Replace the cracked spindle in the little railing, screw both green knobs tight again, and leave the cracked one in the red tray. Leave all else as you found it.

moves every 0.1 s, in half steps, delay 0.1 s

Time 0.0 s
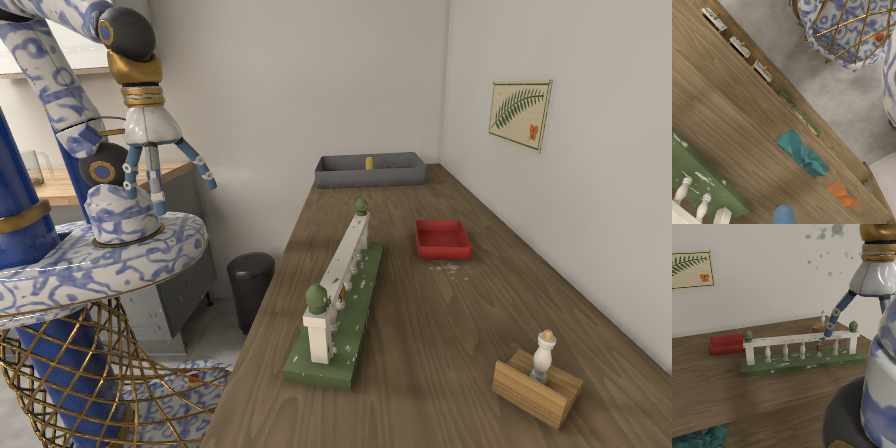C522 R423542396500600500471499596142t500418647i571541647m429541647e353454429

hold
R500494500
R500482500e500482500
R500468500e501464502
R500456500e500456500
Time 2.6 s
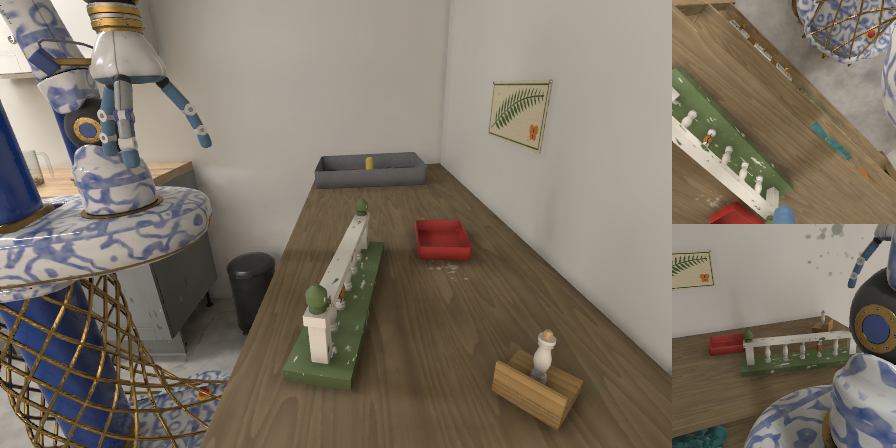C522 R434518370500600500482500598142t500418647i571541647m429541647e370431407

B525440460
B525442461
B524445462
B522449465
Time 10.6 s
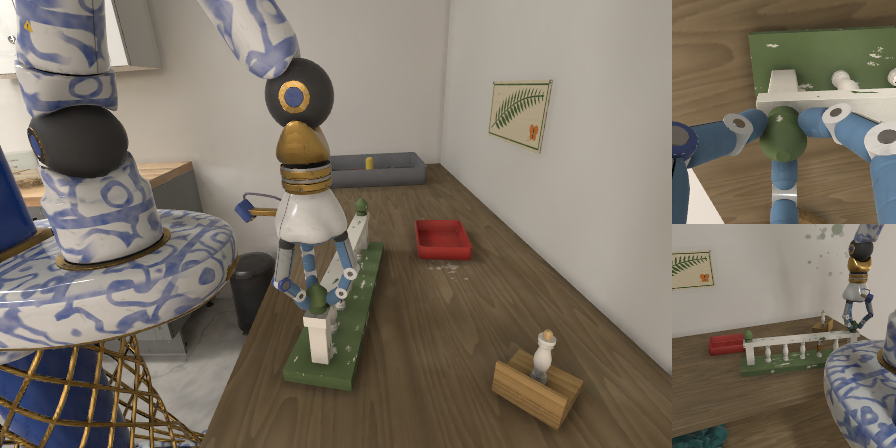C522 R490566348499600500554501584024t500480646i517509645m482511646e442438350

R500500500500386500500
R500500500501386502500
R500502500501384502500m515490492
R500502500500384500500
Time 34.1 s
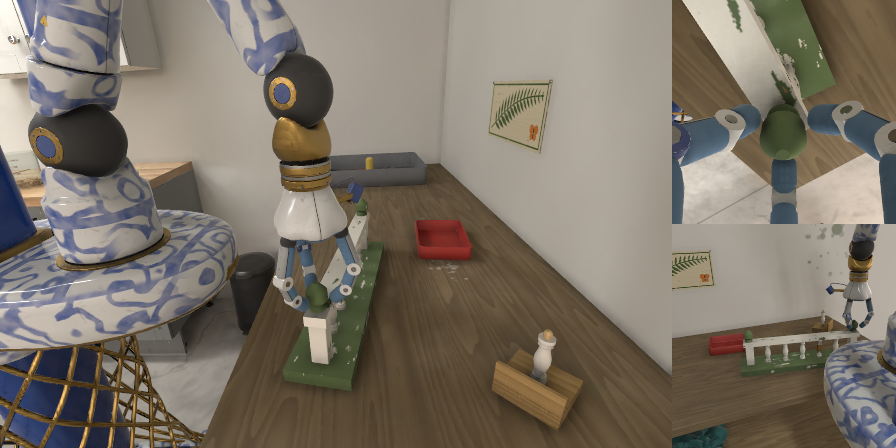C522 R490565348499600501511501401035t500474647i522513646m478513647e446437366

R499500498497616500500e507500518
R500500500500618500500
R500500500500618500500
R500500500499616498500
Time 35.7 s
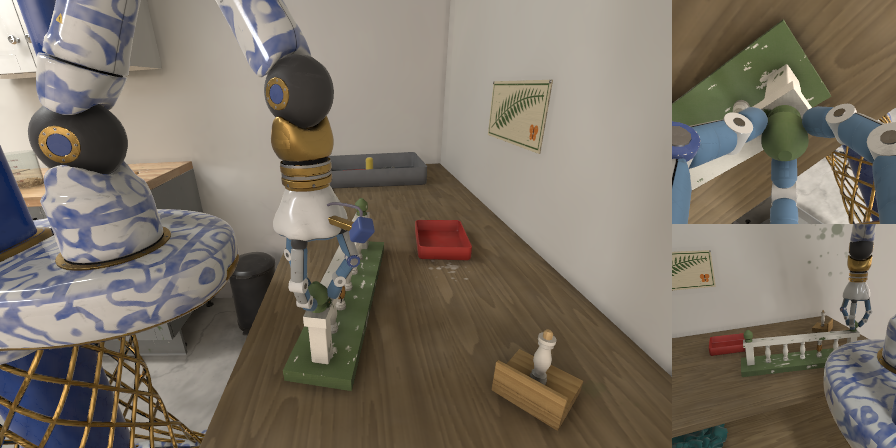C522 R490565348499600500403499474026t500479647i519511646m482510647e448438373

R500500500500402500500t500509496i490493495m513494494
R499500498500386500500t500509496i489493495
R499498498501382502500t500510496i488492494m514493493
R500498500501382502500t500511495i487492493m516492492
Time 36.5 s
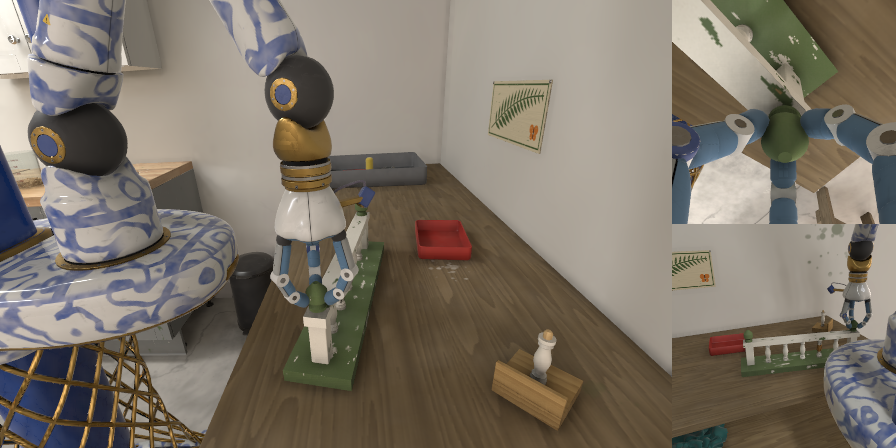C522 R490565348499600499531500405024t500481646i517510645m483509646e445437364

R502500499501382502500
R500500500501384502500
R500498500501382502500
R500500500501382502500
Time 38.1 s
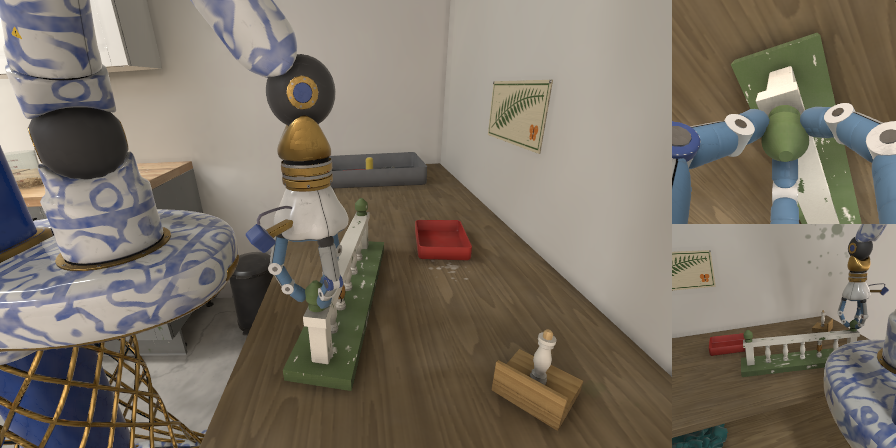C522 R490565348499600499434499575024t500481646i518510646m484510646e438440342

R500482500500476500500
R500484500t500509496i487494494m512493494
R500490500t500507497i490495496m510494496
R500494500
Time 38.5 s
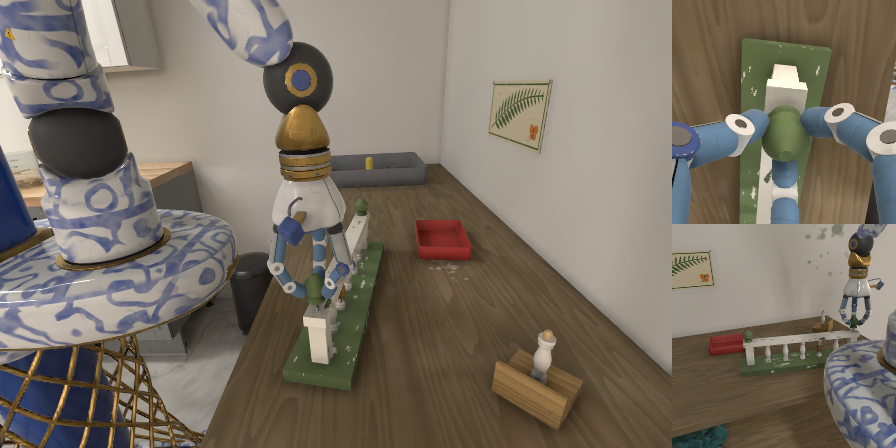C522 R490562348499600499420500560024t500481646i518510646m483510646e436439342

Rm510494495
Ri490495495
hold
R498498501500504500500
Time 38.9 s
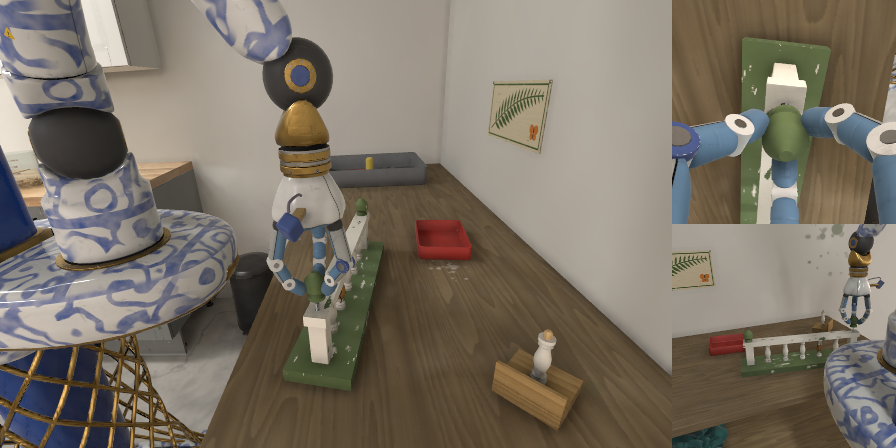C522 R490561348499600499420500560024t500481646i518510646m483510646e436439342

R497488518500524500500
R494480542500544500500
R488486574500552500500t500508496i489495495m511494494
R484496601501554502500t500509496i487494494m513493493
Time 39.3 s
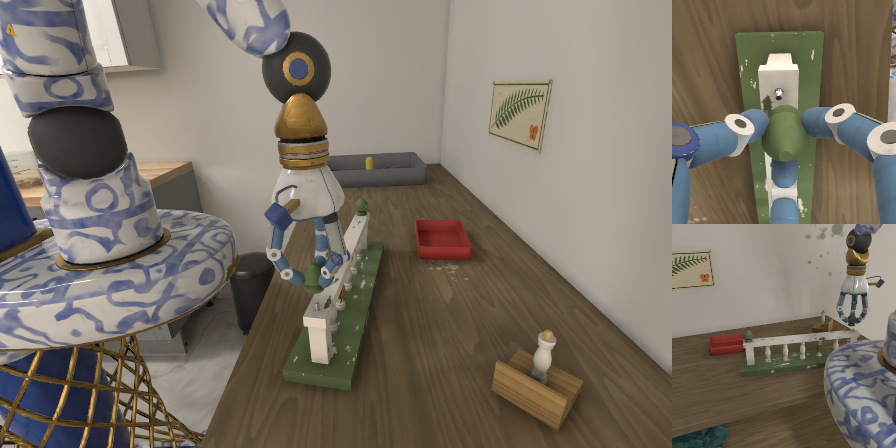C522 R489558354499600499435500576024t500481646i518510646m483510646e435436350

R482502616501554502500t500511495i486493493m514492492
R481502619501554502500i485492492m515491492
R481502622503554500500
R480504623503554500500
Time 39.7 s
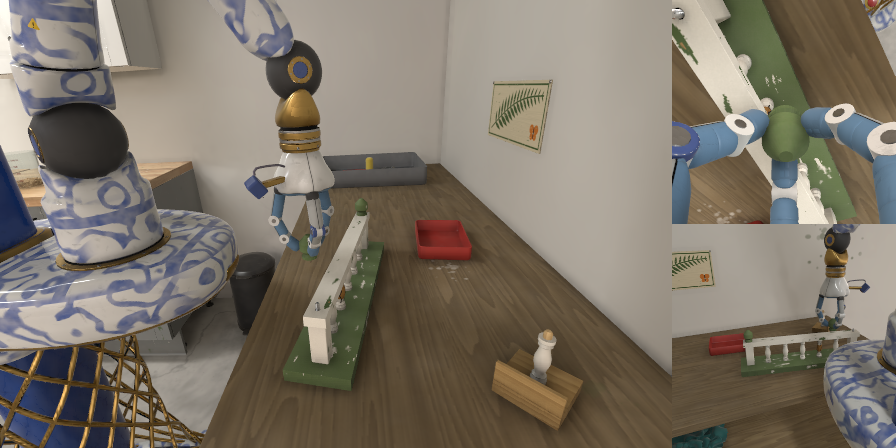C522 R485559379498600499472500596024t500481646i518510645m483510646e437434362

R480504623501554502500
R481506622501554502500
R482524616502554499500
R484546604502554499500
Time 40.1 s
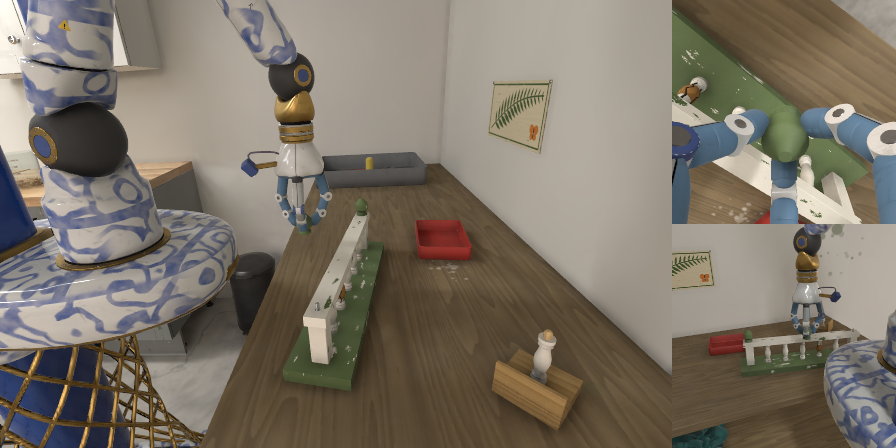C522 R480560405499600499512501599023t500481646i518510645m483510646e443436373

R489580573501554502500
R496604541503556500500
R497608515502556499500
R498596504500552497500
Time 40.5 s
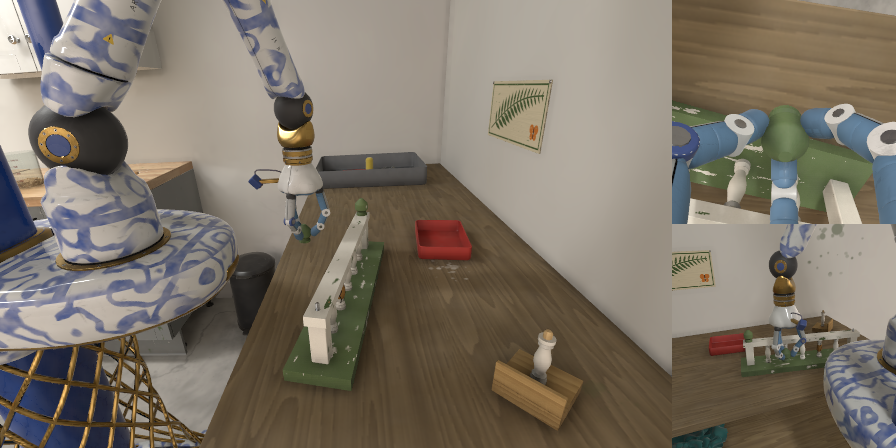C522 R478578419498600500552501586023t500481646i518510645m483510646e458446388

R500572500500534497500
R502548499500518500500
R500522497500508500500
R500506497t500509496i487494494m512493494
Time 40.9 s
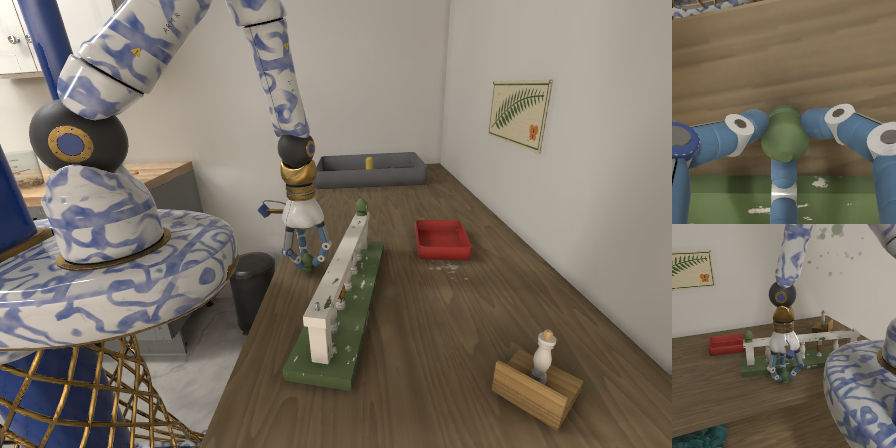C522 R478592419498600500570501572023t500481646i518510645m483510646e463453397

Rt500508496i489496495m511494495
hold
Rt500507497i491496496m509495496
Rt500502499i497498499m503498499
Rt500499500i500499500m499500500
Rt500499500i501500500m499500500
Rt500498500i501501500m498501500
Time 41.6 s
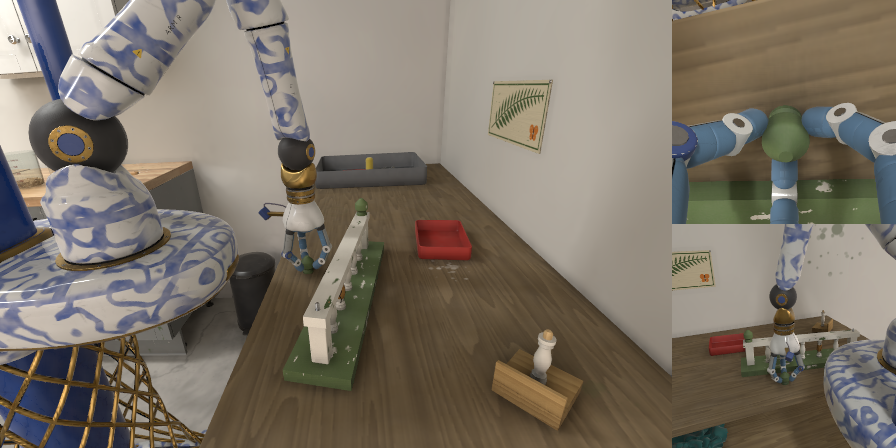C522 R478592419499600500570501571027t500479646i519511646m482511646e463453397

Rt500498500i502501500m498501500
Rt500494500i505503500m494503500
Rt500493500i506504500m494503500
Rt500494501i504503501
hold
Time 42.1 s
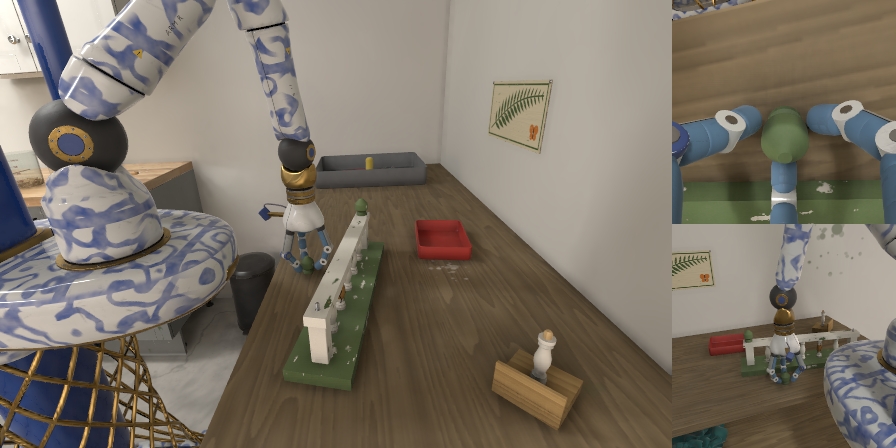C522 R478593419499600500570501571037t500474646i523513646m477513646e463453397

hold
hold
R500474500500510500500
R501448502500528500500
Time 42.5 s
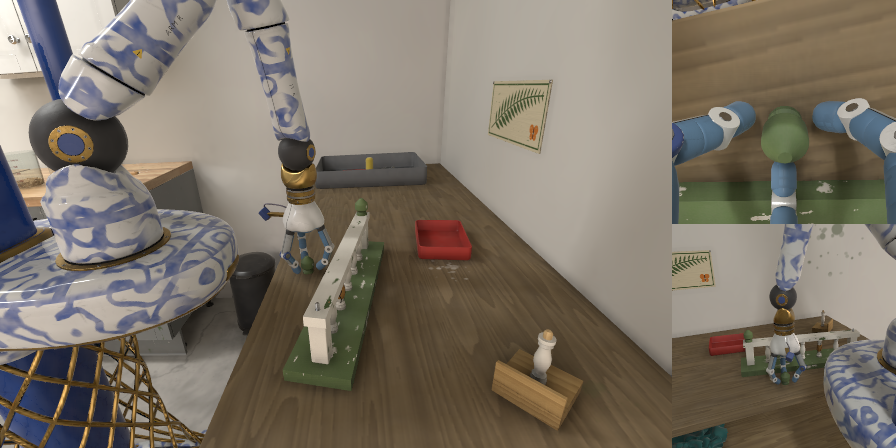C522 R478591419499600500572501569042t500471647i525515647m475514646e462452396

R501434502500560500500
R505428503501590502500
R516424510501604502500
R529424515501606502500
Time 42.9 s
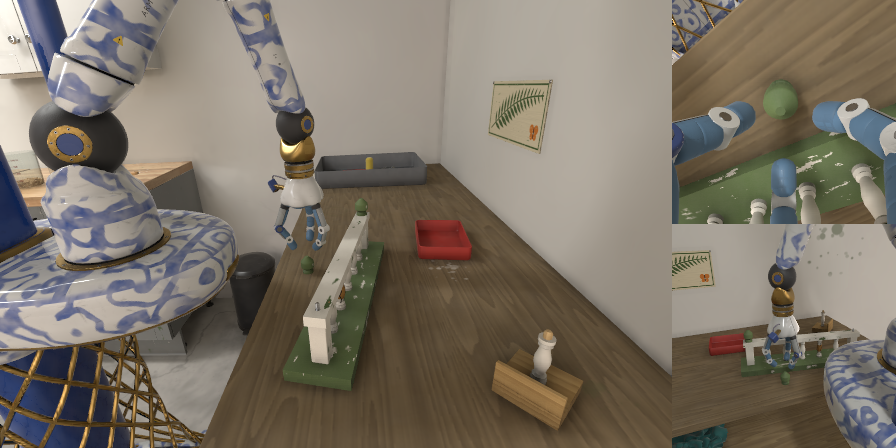C522 R479577420499600501597501526042t500471647i525515647m475514646e454444392

R541430523500604503500e466480498
R548436528498604501500e478490506
R555442529498606501500
R560450533500606500500
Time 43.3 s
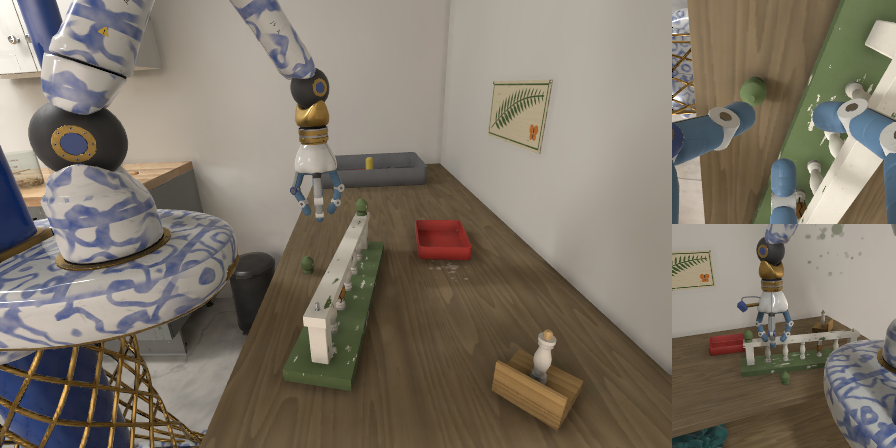C522 R490561426499600501580502440042t500471647i525515647m475514646e445439392

R565460536500606500500
R567468537498606501500
R563482536498606501500
R556494534499604498500
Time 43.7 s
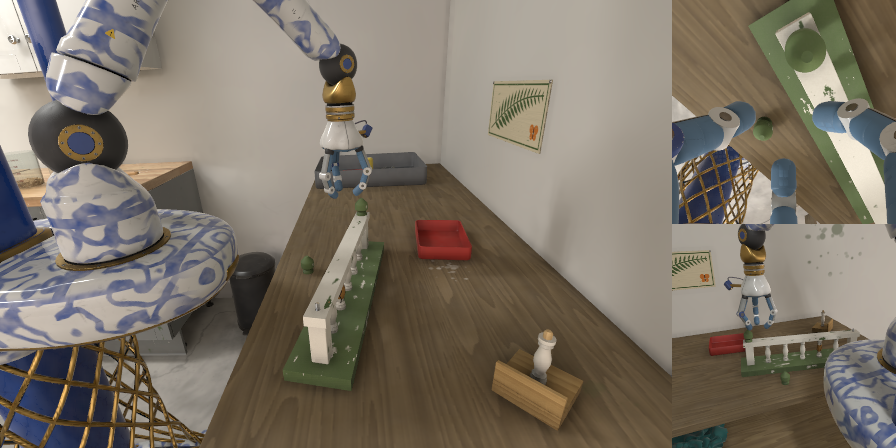C522 R502554433498600501522501402042t500471647i525515647m475514646e447442398

R545500527499606498500
R533500519499598498500
R519500510499560498500
R505500503500522500500
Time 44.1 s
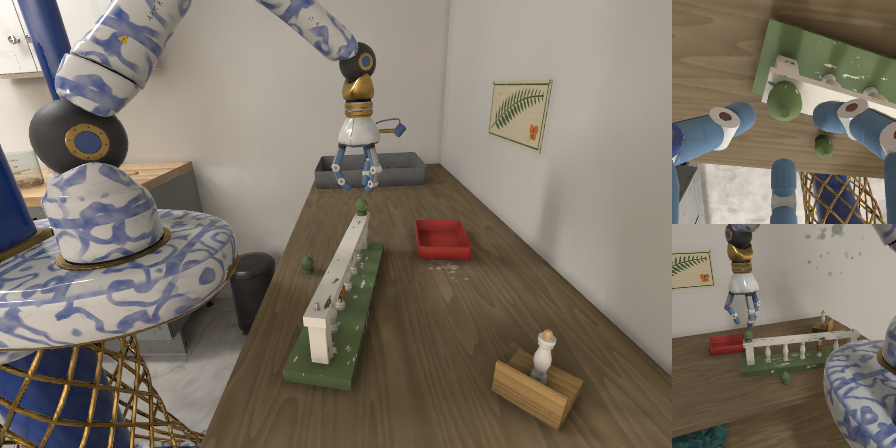C522 R511554438499600500449499414042t500471647i525515647m475514646e450448408

hold
hold
R497526497500498497500
R496550495
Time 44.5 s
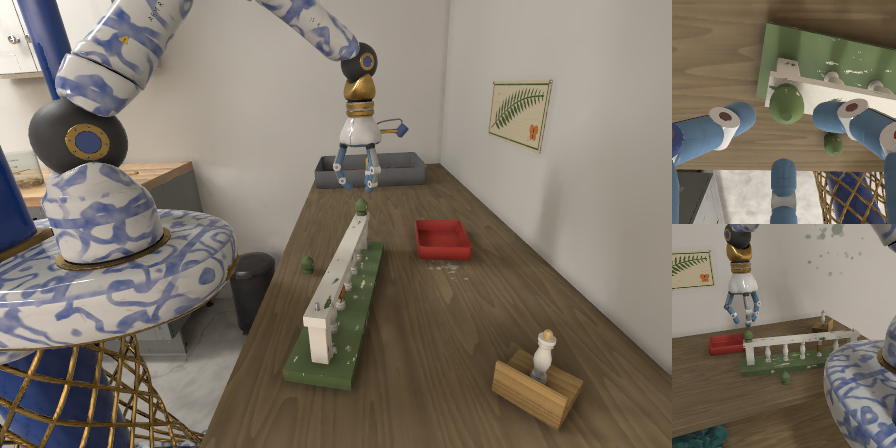C522 R511556438499600500447500415042t500471647i525515647m475514646e451449408

R497556497499500498500
R499548498
R500528500
hold
